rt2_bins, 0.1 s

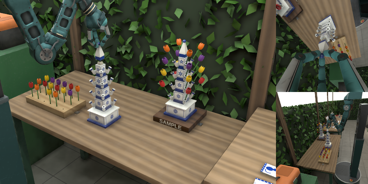R 404 -113 404, 23 14 -96, -52 85 0, 11, tips 0 -14 152, 12 7 153, -12 7 152. Base. Camera -561 -1070 836, 71 54 -45, 60 -80 -1

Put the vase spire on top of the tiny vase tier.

0 129 128 125 124 130 128 255 128 128 128 128 128 128 128 128 128 128 128 128
